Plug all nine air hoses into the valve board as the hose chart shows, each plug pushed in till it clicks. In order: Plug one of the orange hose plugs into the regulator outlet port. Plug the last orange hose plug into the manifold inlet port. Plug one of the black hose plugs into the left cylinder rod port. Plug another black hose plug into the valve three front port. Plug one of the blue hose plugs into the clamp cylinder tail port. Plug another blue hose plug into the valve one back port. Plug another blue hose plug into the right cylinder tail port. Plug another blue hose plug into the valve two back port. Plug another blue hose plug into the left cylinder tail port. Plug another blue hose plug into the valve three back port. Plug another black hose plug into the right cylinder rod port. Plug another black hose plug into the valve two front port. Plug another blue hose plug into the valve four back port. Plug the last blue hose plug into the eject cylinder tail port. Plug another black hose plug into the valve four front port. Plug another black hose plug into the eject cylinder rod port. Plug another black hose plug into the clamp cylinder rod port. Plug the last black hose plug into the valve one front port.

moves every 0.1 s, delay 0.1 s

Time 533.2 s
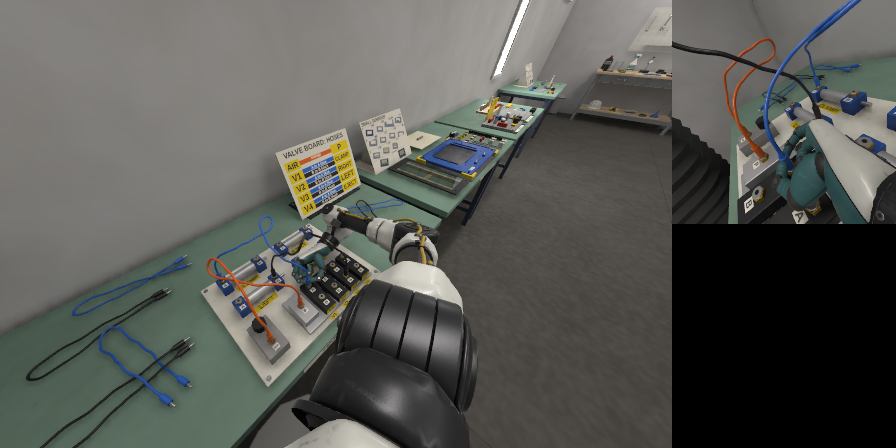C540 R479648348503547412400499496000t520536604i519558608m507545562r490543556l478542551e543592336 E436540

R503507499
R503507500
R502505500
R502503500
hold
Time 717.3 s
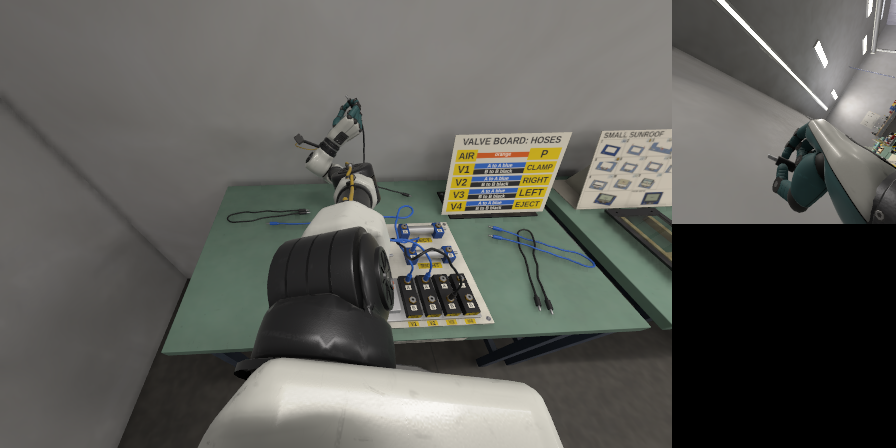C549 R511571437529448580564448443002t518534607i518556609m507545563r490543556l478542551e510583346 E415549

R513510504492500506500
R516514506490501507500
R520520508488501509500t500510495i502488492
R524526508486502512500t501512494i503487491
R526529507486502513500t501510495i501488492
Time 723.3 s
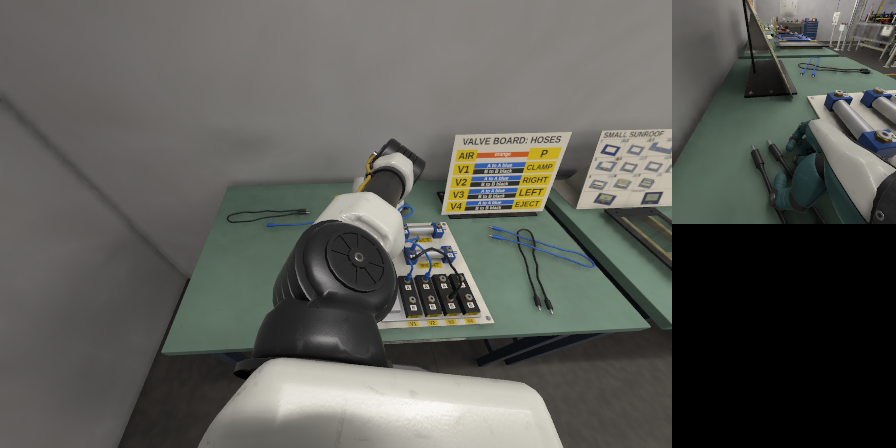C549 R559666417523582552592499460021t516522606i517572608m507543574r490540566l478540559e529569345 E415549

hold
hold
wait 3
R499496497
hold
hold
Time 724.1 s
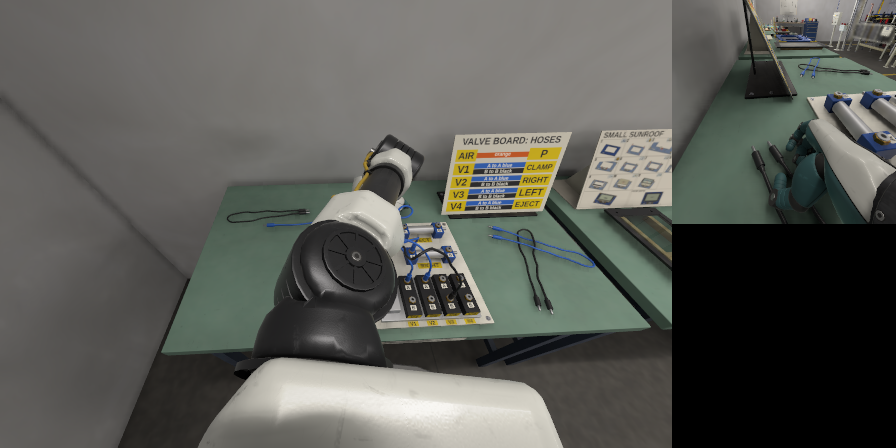C549 R559666417523582552592499460021t516522606i517572608m507543574r490540566l479539560e528568346 E415549

R495493502502501500500t501503501i501496500
R493489507505503500500t501505501i501495500
R497481513508505498500i501495500
R503475518510507496500t500503500
R505476516510509496500t500500499i500499500
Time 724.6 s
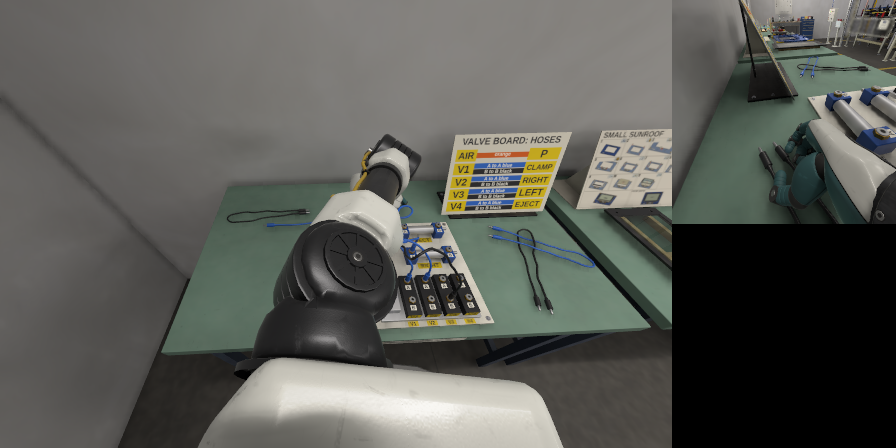C549 R558662421526578556590501457015t517526607i517568608m507543574r490540566l479539560e527568347 E415549

R503480509510512496500t500503498i501493498m500500499r500500499l500500499
R486480502513517497500t500501500i499500500m499500500r499500500l500501500
R466477496518521499500i499502500
R451474492521521500500
R444475489523519500500t500499500i500501500
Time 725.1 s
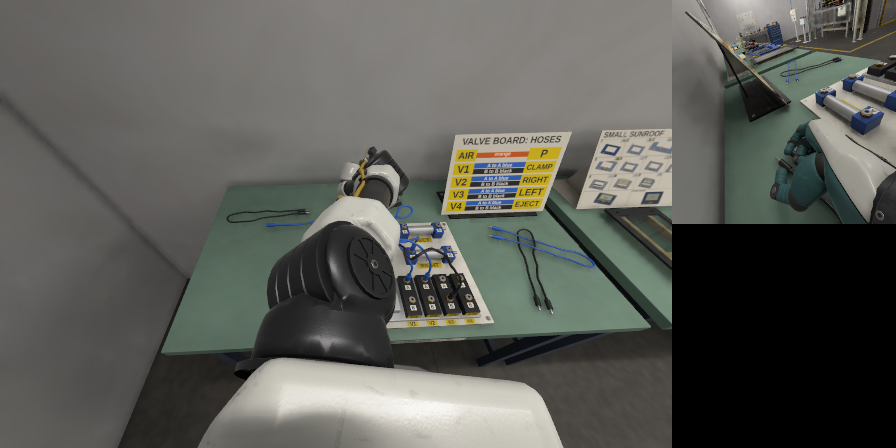C549 R553651426547563563575509435011t517528606i517566608m506543574r490540566l479539560e521576346 E415549

R440476489525516500500r501500500l500499500
R440477489527513500500
R441478489528509501500
R441479489528506502500
R440478490528505505500
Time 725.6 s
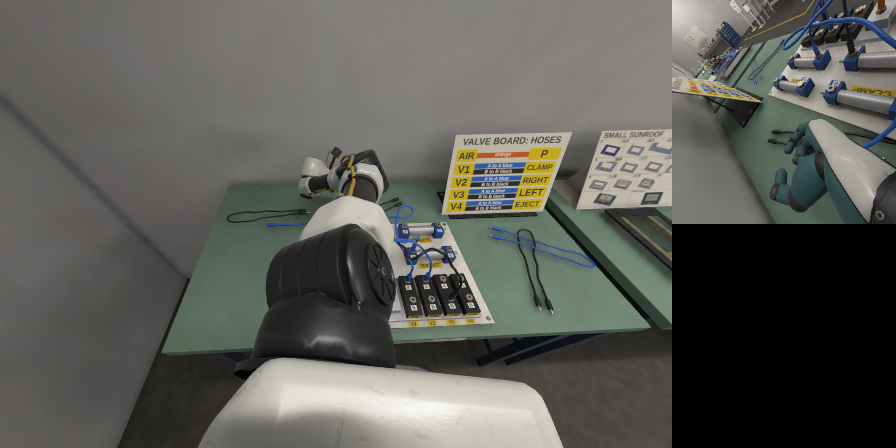C549 R524639422564533569555543429013t517527606i517567608m506543574r490540566l478539560e513577348 E415549

R441479491527505509500
R441477492525505514500
R442478491521505517500
R442477491516506520500
R443479490511506524500
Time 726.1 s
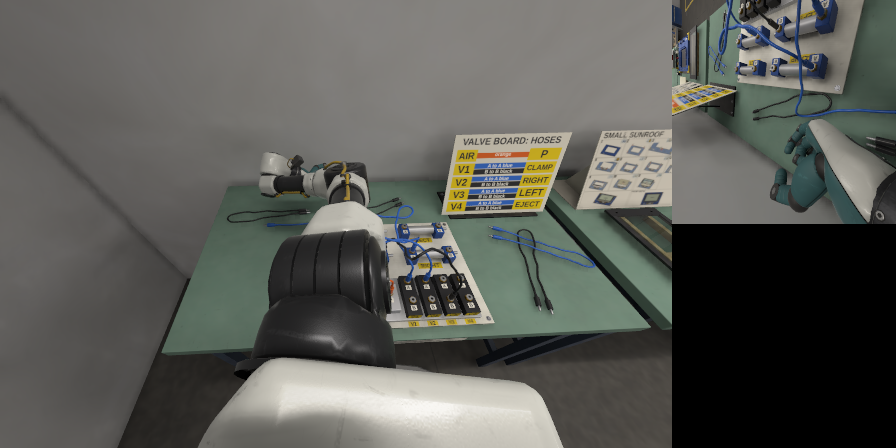C549 R492628419568512572536581453013t517527606i517567608m506543574r490540566l478539560e504583347 E415549

R442482488503505526500
R443486484495504527500
R450490481487500525500
R458492481481496522500
R466494480476491518500
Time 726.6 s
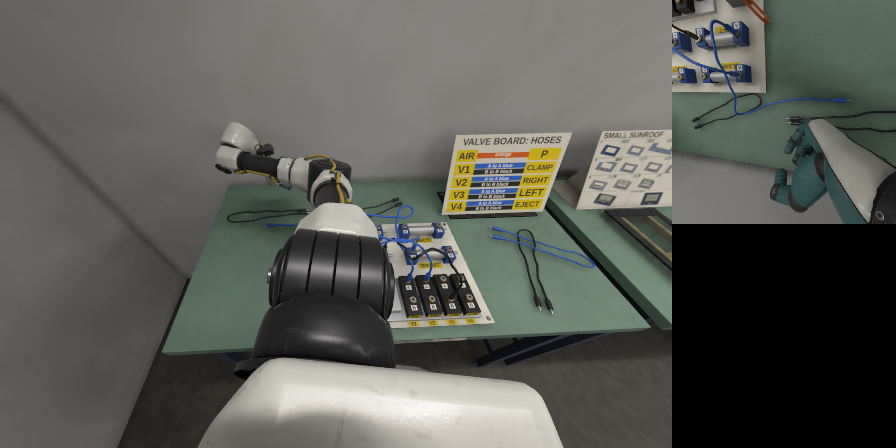C549 R461621412562543566491587451013t517527606i517567608m506543574r490540566l478539560e495580348 E415549

R473496480475488516500
R480496481476486515500
R484496482476485515500
R486497482477484516500
R488497482478483518500
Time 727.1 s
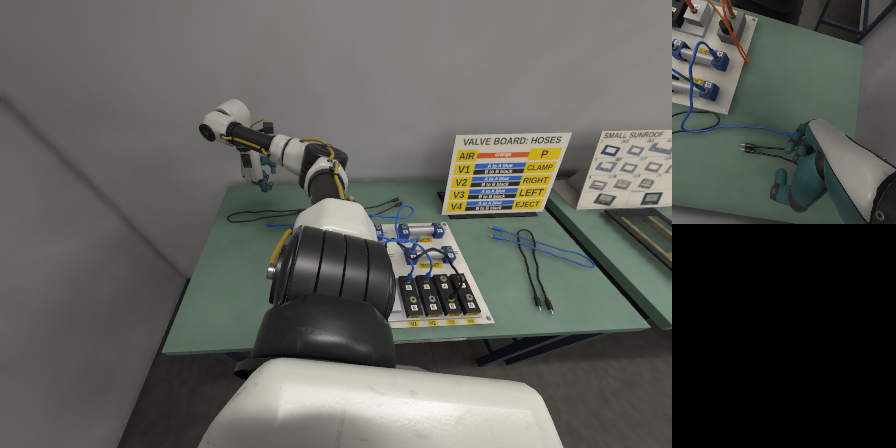C549 R445620402531583547484553417013t517527606i517567608m506543574r490540566l478539560e492573350 E415549

R490497484479484519500
R492497485480486520500
R493498485482487521500
R495498487485488521500
R497499488488491520500
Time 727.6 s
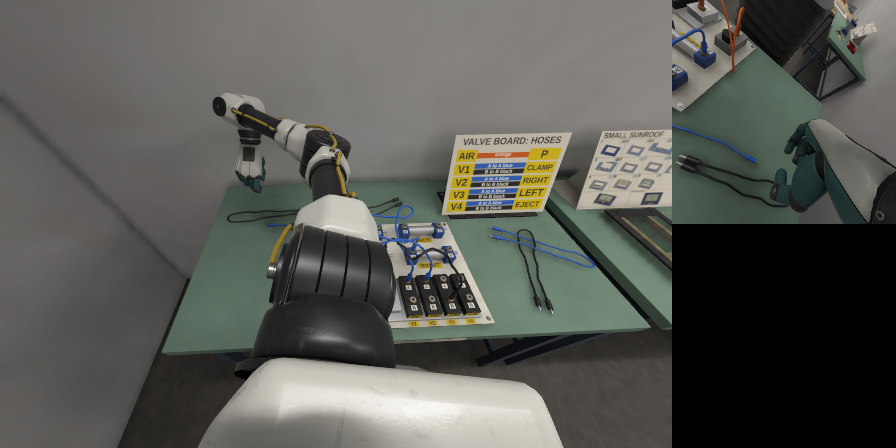C549 R437620393489598515499515401013t517527606i517567608m506543574r490540566l478539560e493567352 E415549

R498498490490493517500
R499497492493495513500
R498497493495497510500
hold
hold
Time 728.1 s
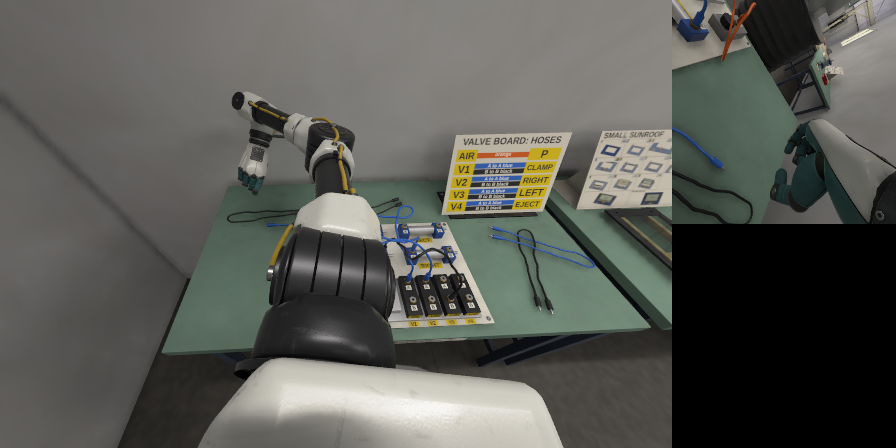C549 R434620388460592496509500400013t517527606i517567608m506543574r490540566l478539560e495564352 E415549

R501498497500500500500
hold
hold
R502499497500500500500
hold
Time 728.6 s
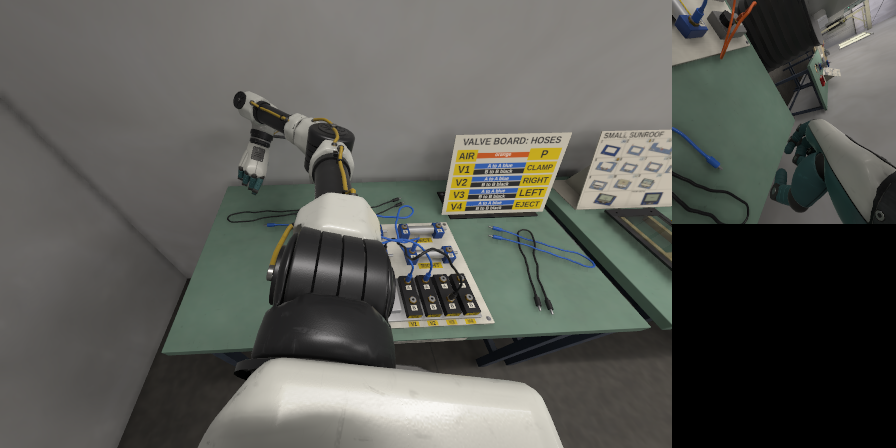C549 R434620388459591495509499400013t517527606i517567608m506543574r490540566l478539560e495564352 E415549

R501500496
R501506496e498511499
R501514497e498519500
R501522497e497526500
R501524498e496528499
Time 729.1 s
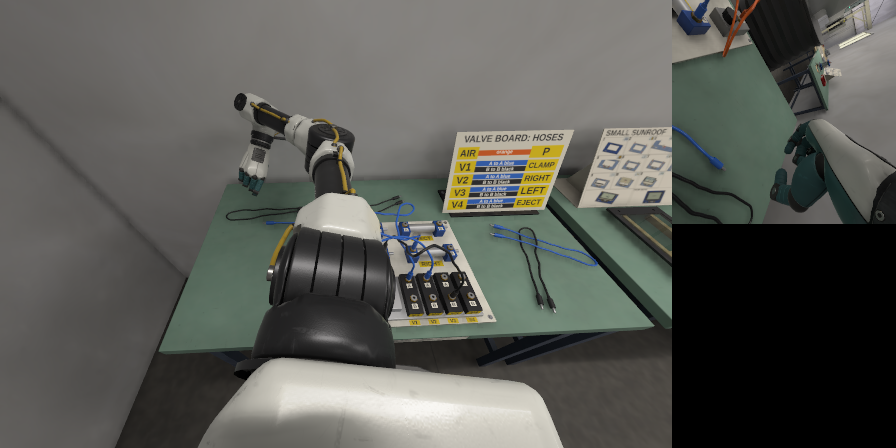C549 R434621388459591495509499400013t517527606i517567608m506543574r490540566l478539560e495563353 E415549

R501522497e497525499
R501519497e498522500
R501517497e498521500
R501516496e498520500
R501515497e499517500
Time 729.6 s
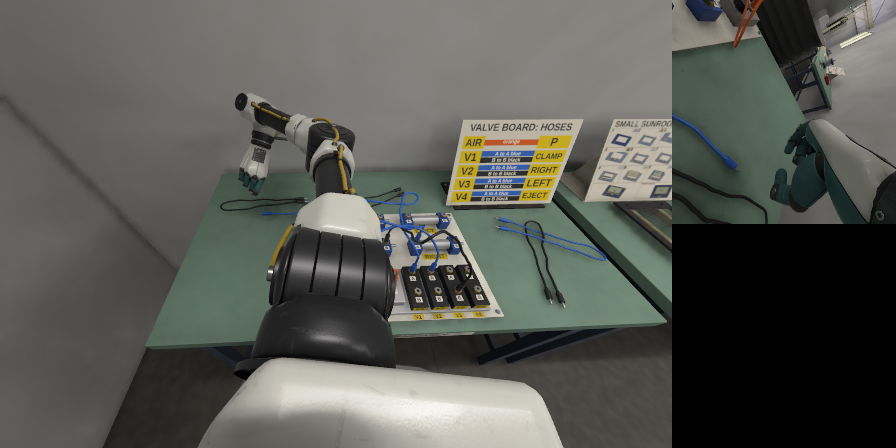C549 R436622388459591495509499400013t517527606i517567608m506543574r490540566l478539560e497563352 E415549

R502514497e499516501
R501513497e499515501
R501509497e500511502
R501503497
hold
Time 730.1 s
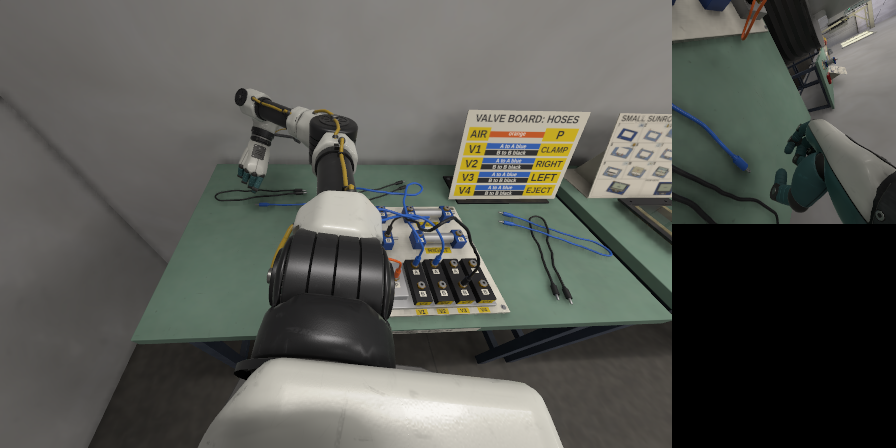C549 R438620388460591495509499400013t517527606i517567608m506543574r490540566l478539560e500559353 E415549

hold
hold
hold
R499498494499501499500
R496496492497502499500
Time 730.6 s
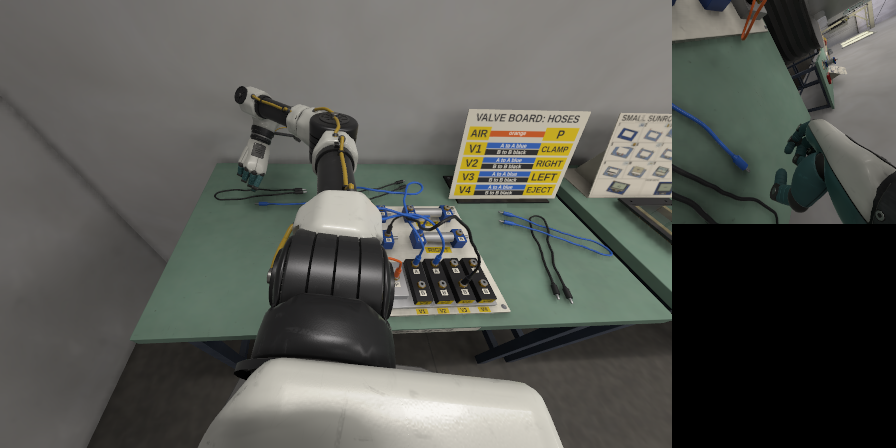C549 R438619388460591495509499400013t517527606i517567608m506543574r490540566l478539560e500559353 E415549

R493494490496502498500
R491492488495503497500
R487487485495504495500
R486483485495505493500
R493490493500502494500
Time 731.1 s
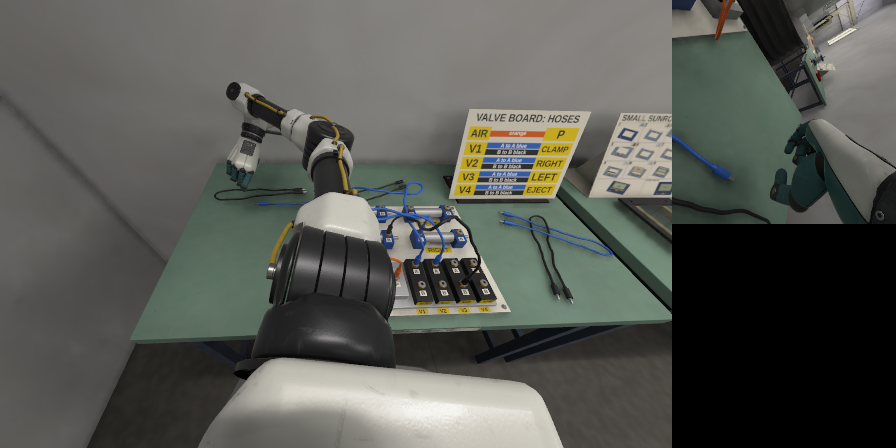C549 R433615383465593490503490401013t517527606i517567608m506543574r490540566l478539560e497563352 E415549

R504501503506498497500
R516515510507495504500
R522524513505493509500
R519528509503495508500
R511528503502499505500
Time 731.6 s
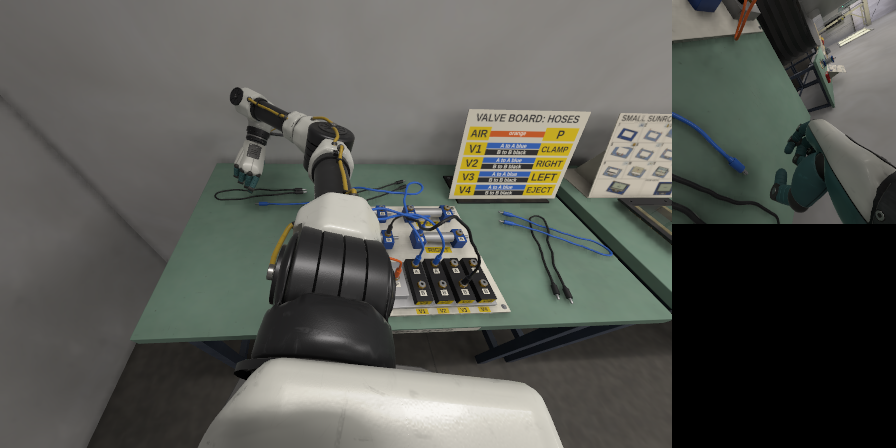C549 R437621387462592494509497400013t517527606i517567608m506543574r490540566l478539560e497564353 E415549

R504524498502501502500
R500516495
R500508495
hold
R501498497
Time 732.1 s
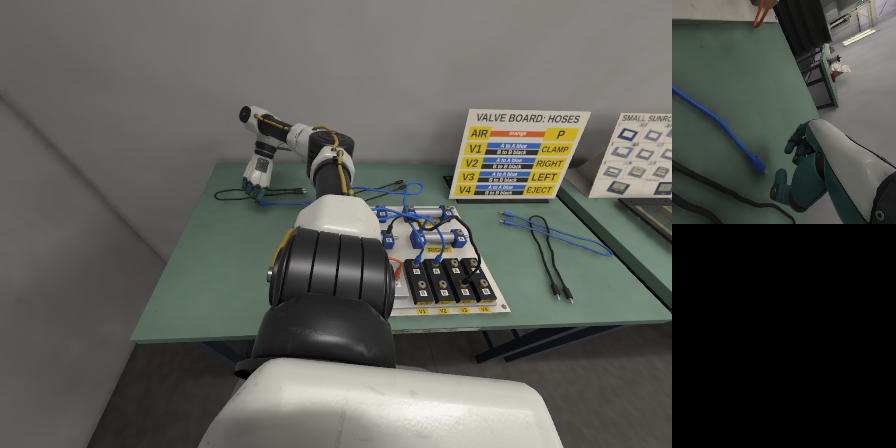C549 R438631388459591496509500400013t517527606i517567608m506543574r490540566l478539560e498568352 E415549

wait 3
R502499497
R503500497
hold
R502498497
hold
hold
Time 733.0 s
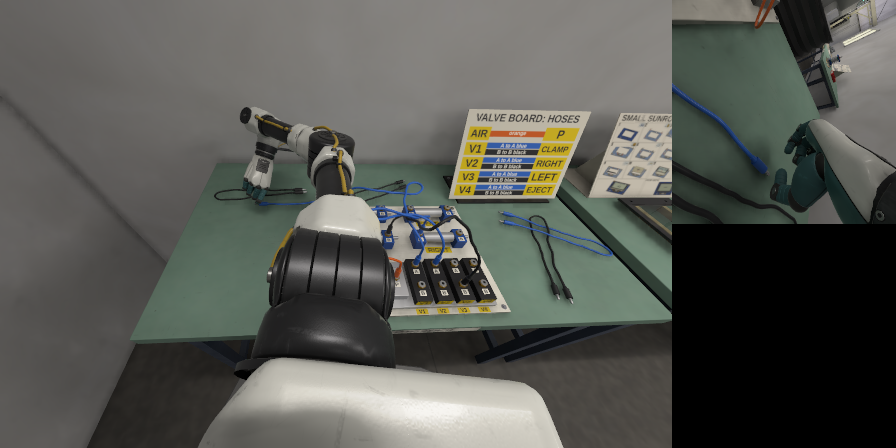C549 R439632387459591496509500400013t517527606i517567608m506543574r490540566l478539560e499568352 E415549

R504504500504502501500
R506510502508504502500
R507511502508504503500
R506509501507503503500
R505508501506503502500
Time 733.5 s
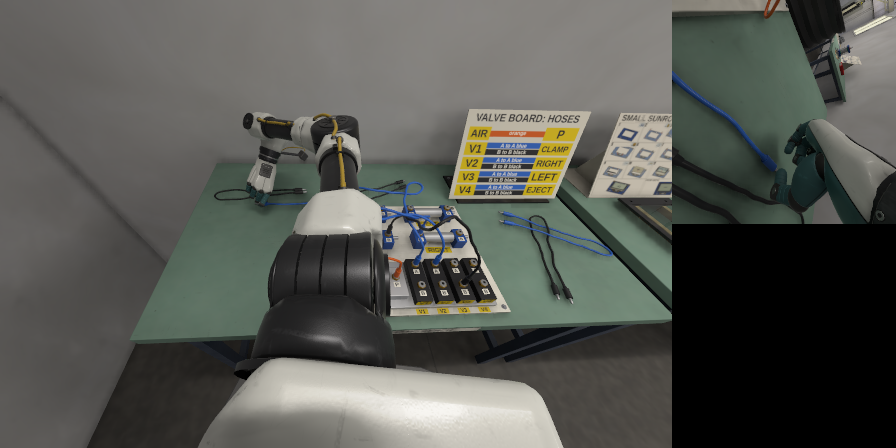C549 R440636389457590505504508400013t517527606i517567608m506543574r490540566l478539560e502559353 E415549

R503508499504502501500
R502508498
R501506497
R501503497
hold
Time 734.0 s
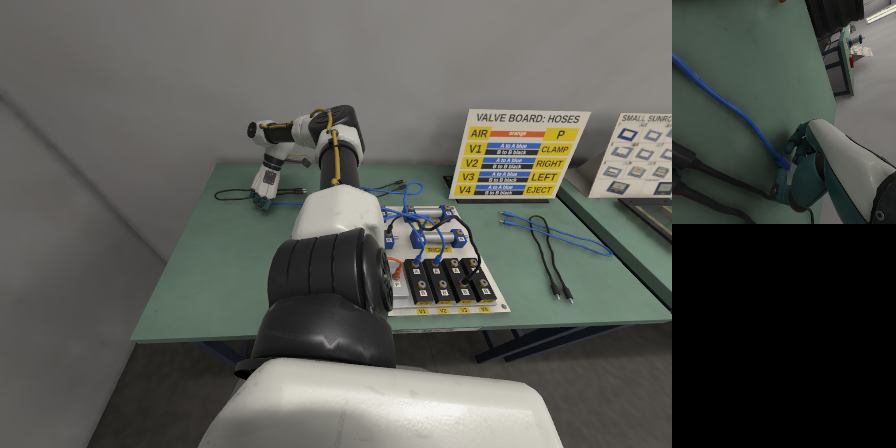C549 R441641390455589512501514401013t517527606i517567608m506543574r490540566l478539560e502557353 E415549

hold
hold
hold
R502497497
hold
R502497497
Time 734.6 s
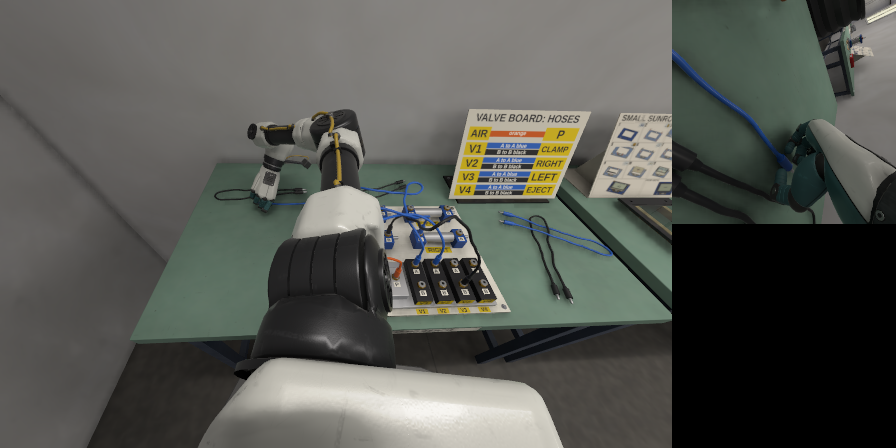C549 R441642390456589512501514401013t517527606i517567608m506543574r490540566l478539560e502558353 E415549

R502497497
hold
hold
R502500498t500505500i500495500
R502502499
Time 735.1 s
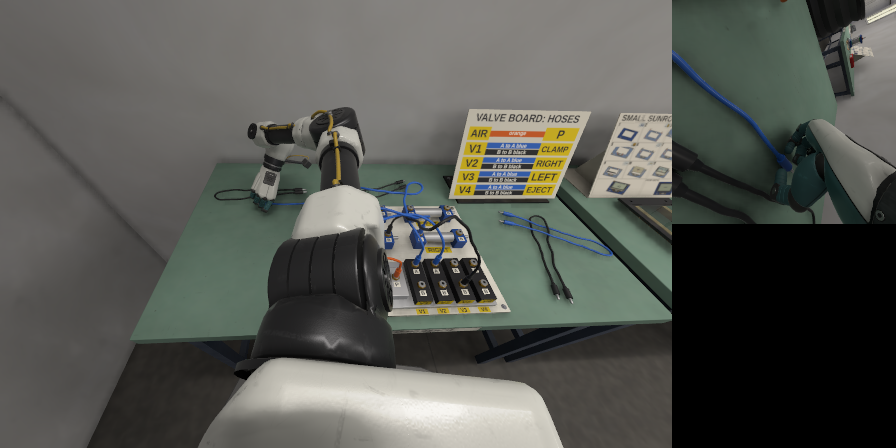C549 R441642390456589512501514401013t517527606i517567608m506543574r490540566l478539560e502558353 E415549

Ri500495500
Ri500495500
Rt500501500
Rt500502500i500495500
Rt500503500i500495500
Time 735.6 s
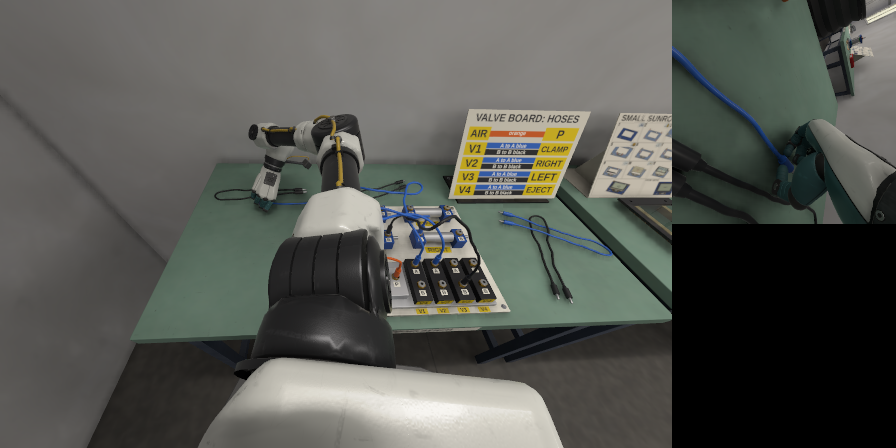C549 R441643391456589511501514401004t517533606i518560608m506543574r490540566l478539560e503560353 E415549

Rt500502500i500500501
Rt501507496i501493496m500500499r500500498l501501499
Rt502515491i503485491m501500497r500500497l501500497
Rt503520486i505480485l501500497
R502498498m500500497r500500497
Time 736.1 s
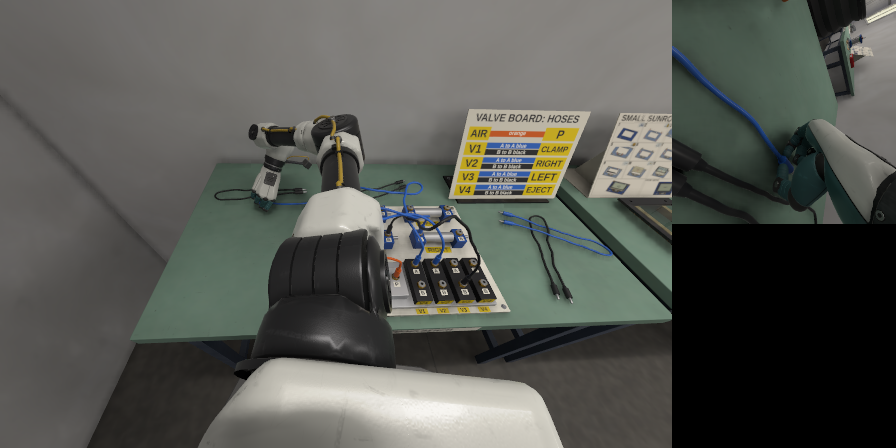C549 R441643391456589511501513401002t517534606i518559608m506543573r491540565l479539558e503560353 E415549

R502492501t503522486i505479485m500500497r500500497l500500497
R501485504500499500500t502520487i504480487m500500497
R500480504499498500500t501516490i504484490m500500497r499500497l500501498
R500479500497498499500t499512493i502488494m500500497r499500497l501501498
R498477495494498497500t499510494i502490495m500500497l500501498
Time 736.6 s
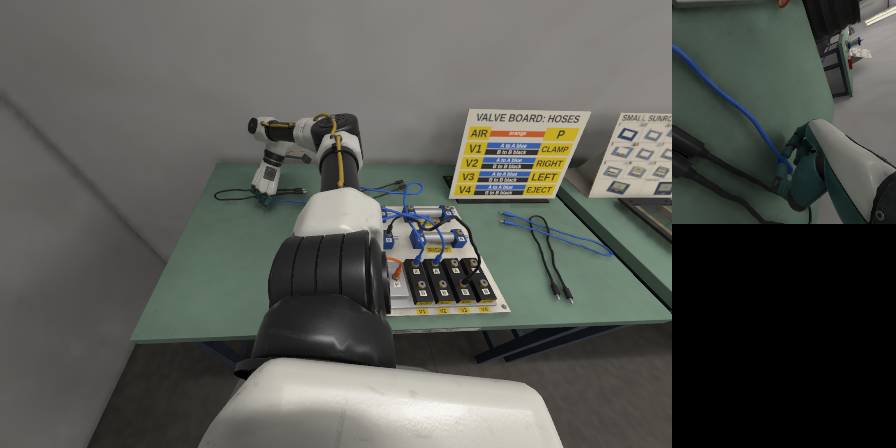C549 R441638393455589510503513401002t519534607i518558608m507543568r490540560l479539554e502560353 E415549

R494474490492500495500m500500497r500501497l500501498
R488470484488506493500t500512493i502488493m500501498
R484463479484511490500t500511494i502489494m500501498l500501499
R481457475480515488500t501512493i503488493m500501499r500502499l500501499
R481454473478518488500t501514492i503486492m500501499
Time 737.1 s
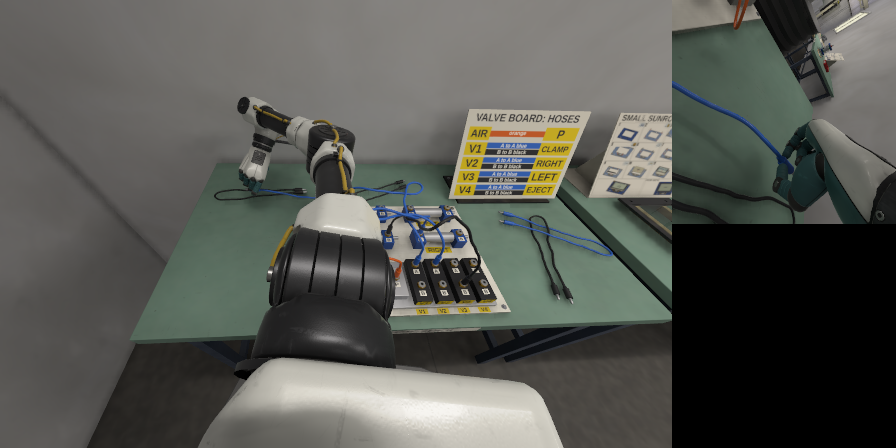C549 R437624387465594495496493400002t518534607i518558608m507544563r490541557l478541551e497565352 E415549

R483452474477518489500t501516491i502484490
R485450476476518489500t502517490i501483488
R487450478475517489500t504519488i503481486
R489448480473516489500t505521486i504479484
R492447481472513490500
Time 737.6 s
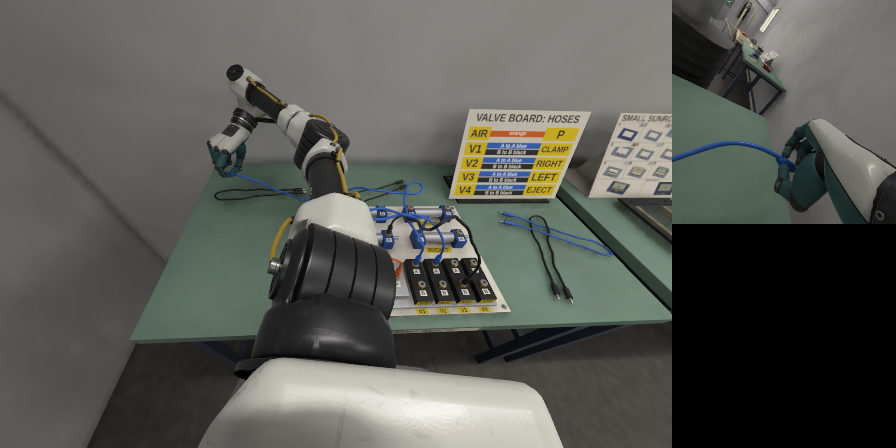C549 R428598374480591463461458418002t516535606i519558609m506545563r490543556l478542551e494563352 E415549

R494446481472511490500
R497448481471507488500
R500453481471504486500
R502468483474502482500
R505482485478500478500
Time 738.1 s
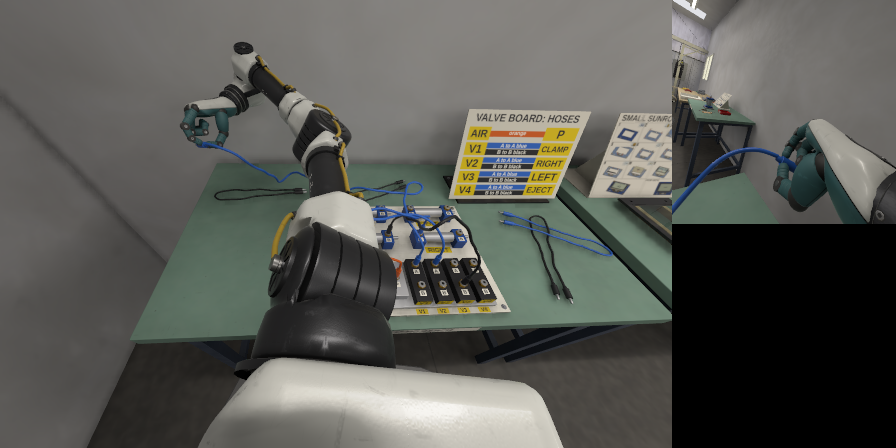C549 R425571364489565425438437454001t517535606i519557608m506545562r490543556l478542551e494559353 E415549

R508494486483498474500t503519488i504481486
R511499487488497472500t502515492i503485489m500500499r499501499
R513499490496499472500t501510495i502488493l500501499
R514498494504500473500t502508495i502490493
R513497496509501477500t502510495i503489492
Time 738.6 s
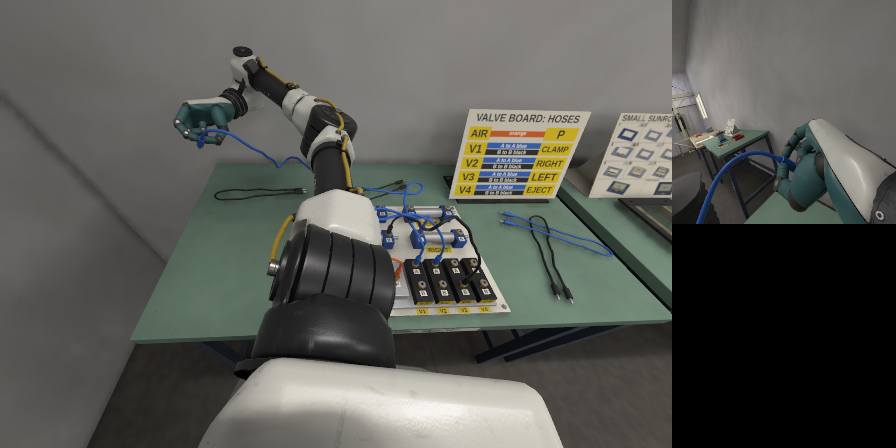C549 R430566358516542411413463467001t517535606i518557608m506545562r490543555l478542550e498555353 E415549

R511497498510501482500t502510496i502490493l500499500
R508496498509501487500t501512494i499488492m500500501
R505497498507501491500t502510496i498490494e499476497
R503498497504500495500t503511495i499489493l501500501e498485499
Rt503510495i496491494
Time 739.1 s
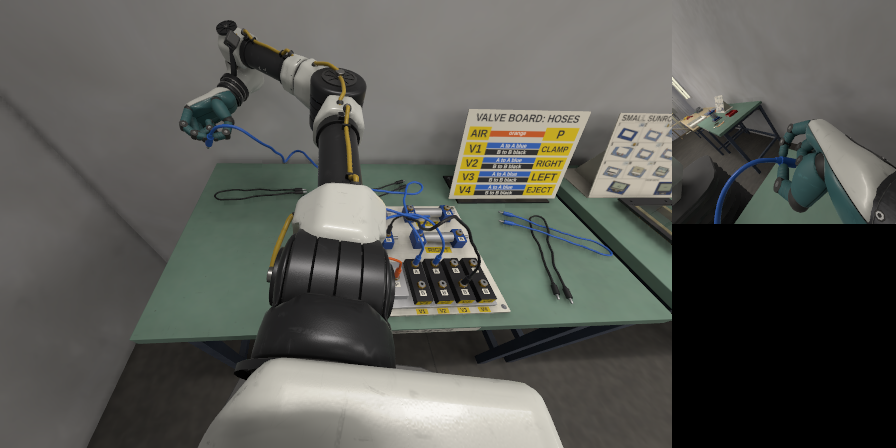C549 R435565358528548417406497466001t516535606i524556608m506545562r489543555l477542550e501540353 E415549

hold
Rt504510495
hold
hold
hold
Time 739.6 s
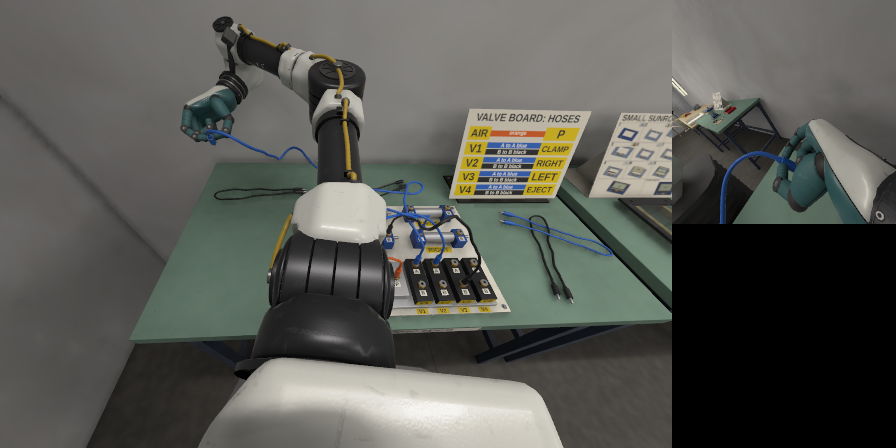C549 R435565358529549418406499466002t518535606i518557608m506545563r489543555l478542551e500538353 E415549

B498500496
B495500488
B491500477
B488501466
B484502455
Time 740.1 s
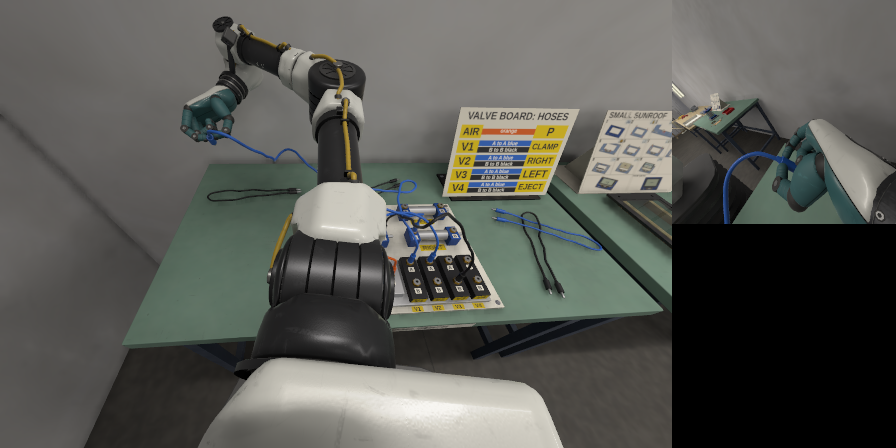C549 R436565358529548418406499466002t519535606i518557608m506545563r489543555l478542551e502538353 E415549

B481502447
B478502440
Rt501509496 B475503433
B474503428
B473503423
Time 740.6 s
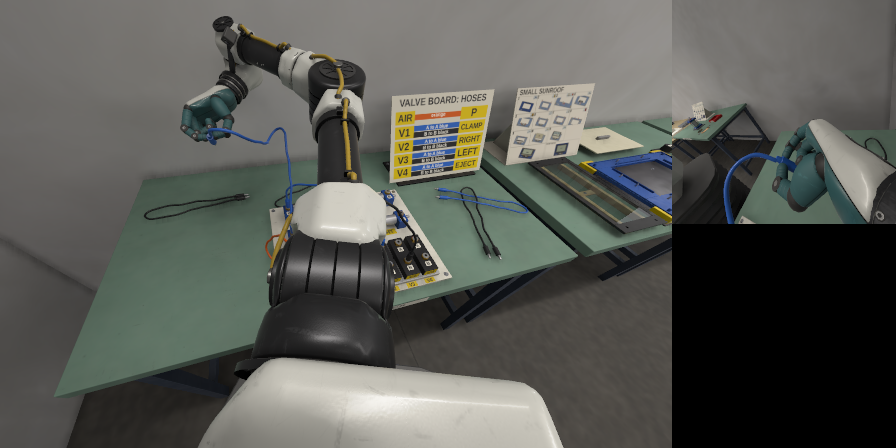C549 R435565358529548418406499466002t518534606i518557608m506545563r489543555l478542551e506538352 E415549

B472504423
B472504423
B473503424
B473503426
B475503431
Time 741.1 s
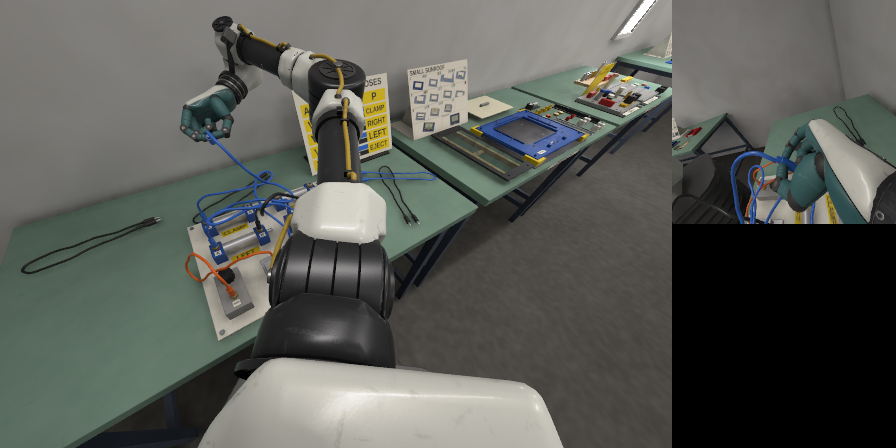C549 R435565358529549418406498466002t518534606i518557608m506545563r489543555l478542551e500538353 E415549

B477503436
B479502442
B482502451
B486502461
Ri502490493 B490501471
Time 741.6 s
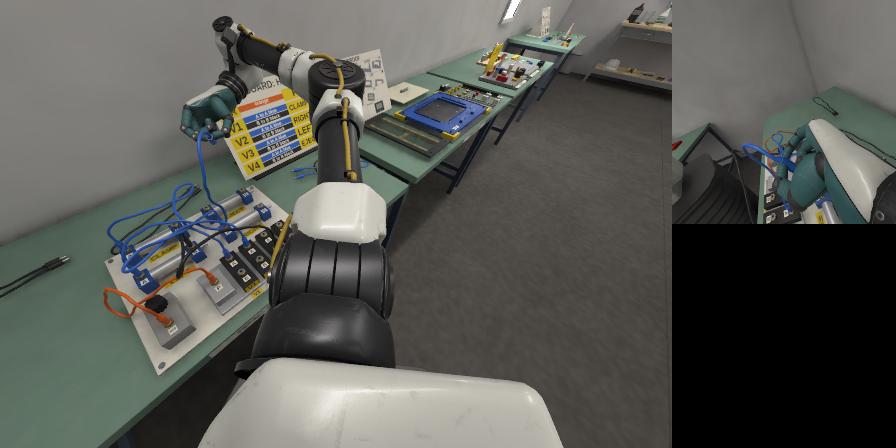C549 R435565358529549418406498466002t519534606i518557608m506545563r489543555l478542551e500538353 E415549

B493500481
B497500492
Rt501511495i503488492
Rt500509497i502490494
hold
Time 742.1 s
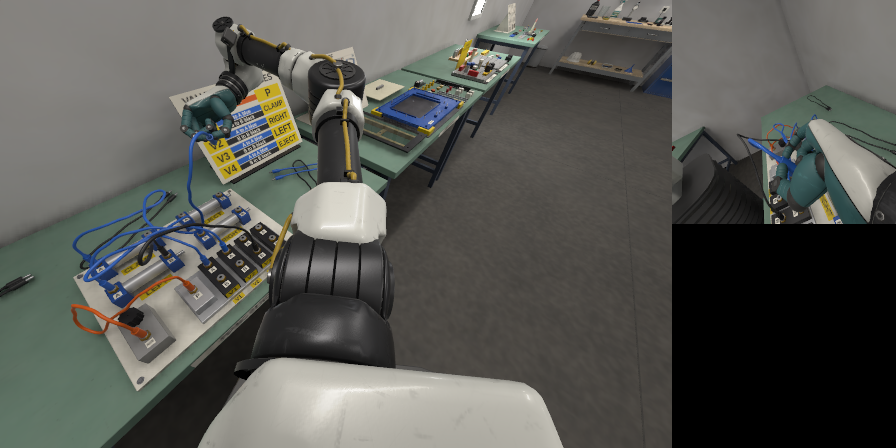C549 R435565358529549418406498466002t519534606i518557608m506545563r489543555l478542551e500538353 E415549

Rt500509496
hold
hold
hold
hold
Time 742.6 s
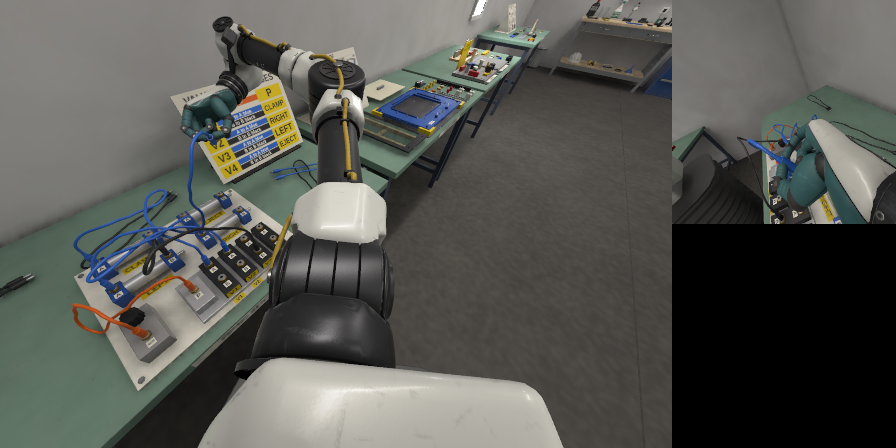C549 R435565358529549418406499466002t519534606i518557608m506545563r489543555l478542551e500538353 E415549

hold
hold
R501499495498500500500
R499499493495501500500e501513502
R497499491493501501500e501524503
R495500489491500501500
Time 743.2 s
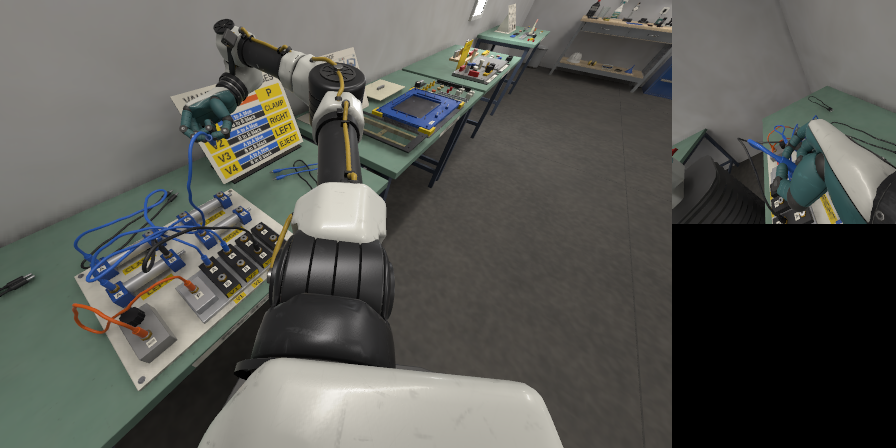C549 R435565357529546416406497467002t519534606i518557608m506545563r489543555l478542551e501540353 E415549

R492502486487497502500
R491506484485495502500
R498523486490495499500t500510495i503489492
R509540492498496496500t499509496i502489493
R515547495503498496500i500490493
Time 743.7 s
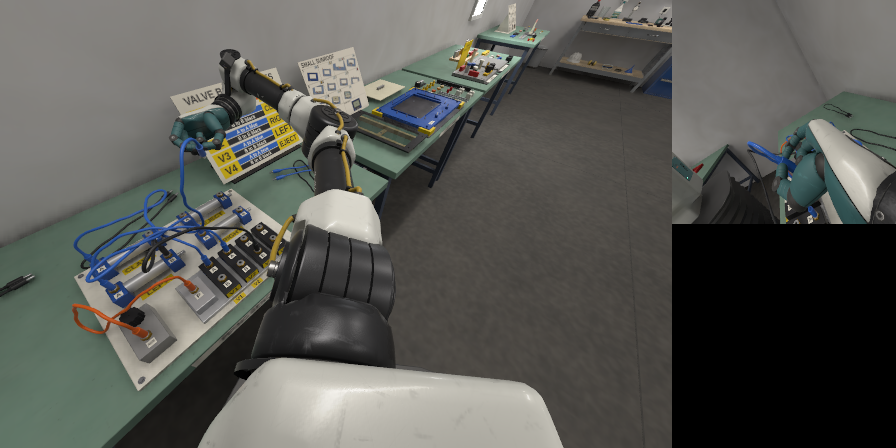C549 R431570351533528410408489463002t518534606i521557608m506545563r489543555l478542551e498557353 E415549

R517547497505499497500t501511495i499488492
R517547498507500496500t502514493i503486490
R516548498508501496500t502516492i502484488
R512548498508504498500t503518490i501483487
R508548497507506500500t504520489i503481485
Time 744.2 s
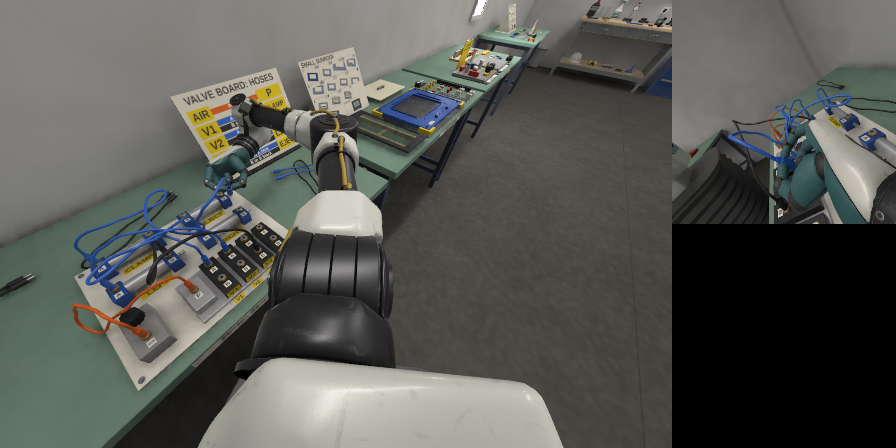C549 R439597351536533413408499461001t517535606i520557608m506545563r489543555l478542551e501560353 E415549

R506544489504505501500t503521488i504480484
R504536479500502501500
R503522472498499500500
R502509471498497500500
R502502475499498500500
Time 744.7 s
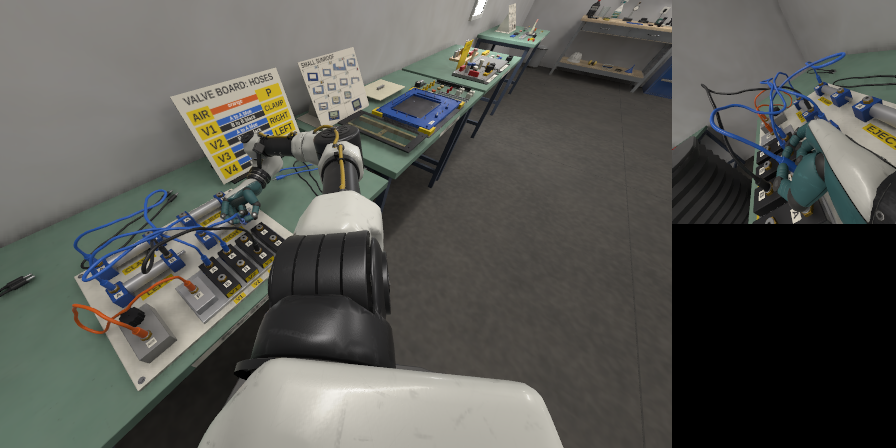C549 R442618344532536412406500466001t518535606i519557607m506545563r489543555l478542551e504565352 E415549

R502499482499499500500t502517491i504483487
R502498490t502512495i503486491m500501499l500501499
R501498496t501508497i502490493
hold
Rm500499500l501499501
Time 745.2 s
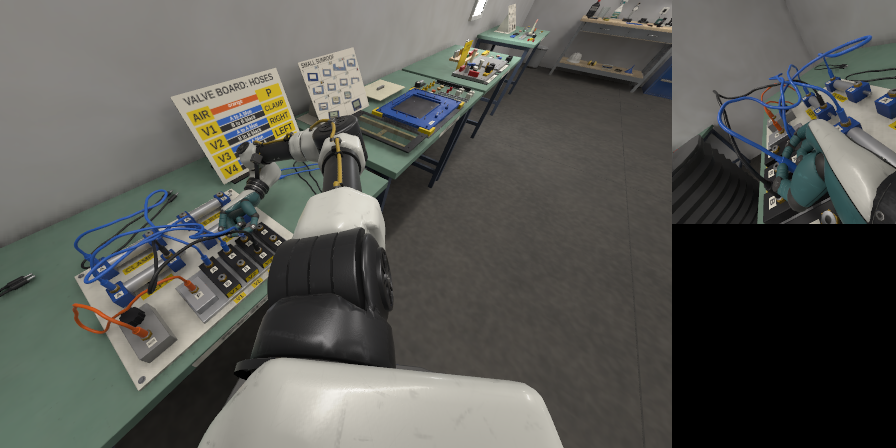C549 R443619336534534412407500464002t518535606i518557608m506546562r489543555l477543550e504561353 E415549

hold
hold
hold
R500498499
hold
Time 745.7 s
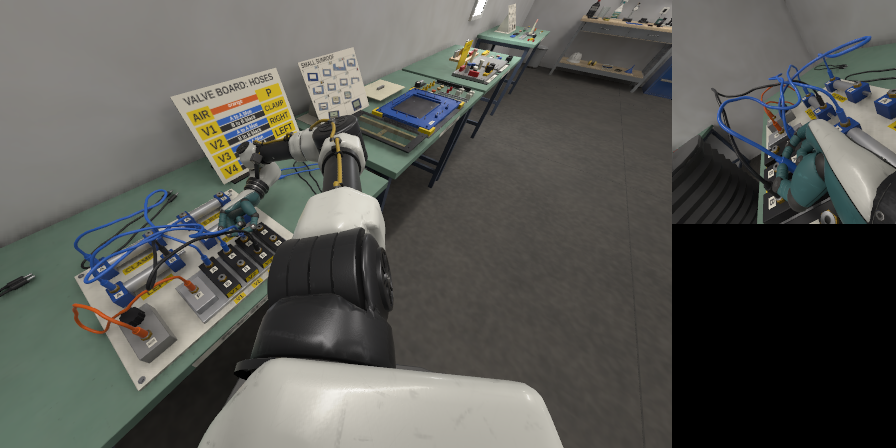C549 R443619336534534412407500464002t518534606i518557608m506545562r489543555l478542551e504561353 E415549

hold
hold
hold
hold
R499500499
R498502499
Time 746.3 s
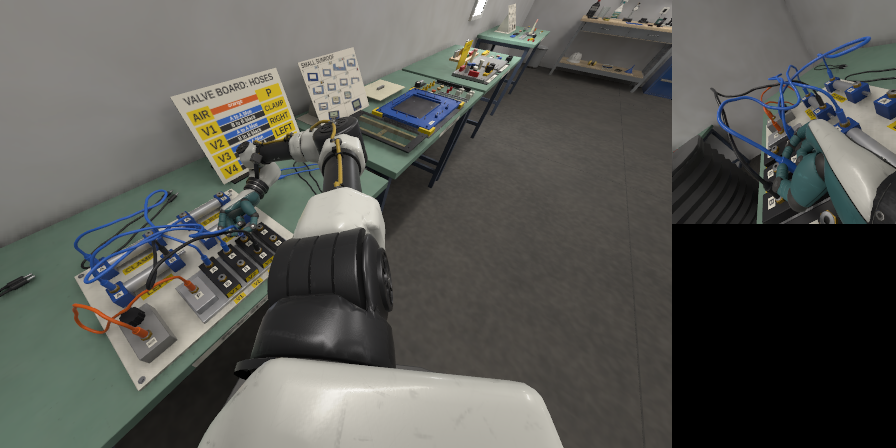C549 R442619336534534412407500464002t518534606i518557608m506545562r489543555l478542551e504562353 E415549

R499505499
R500506499
R500506499
R500504499
R501501500
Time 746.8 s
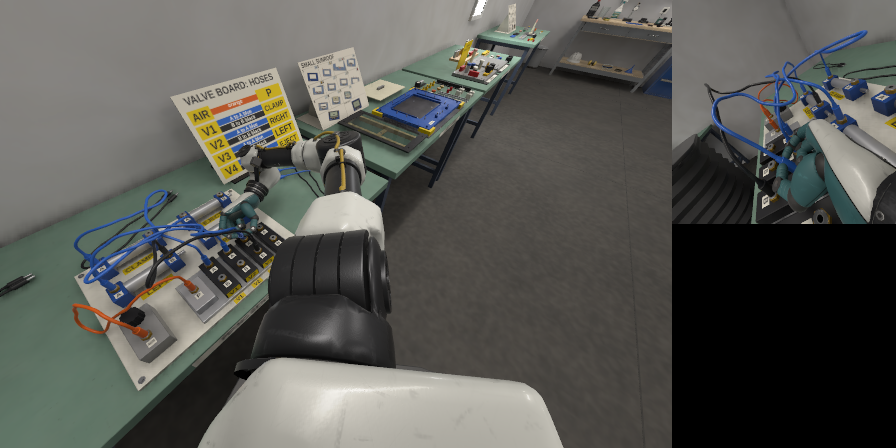C549 R442622337534534412407500464002t518534606i518557608m506545562r489543555l478542551e505568352 E415549

R501500501t500511495i503488492m500500501
R501499502t500514493i503486490
R500498503t500513494
R500497504t500510496i503489492
R499497504t500512495i502487491
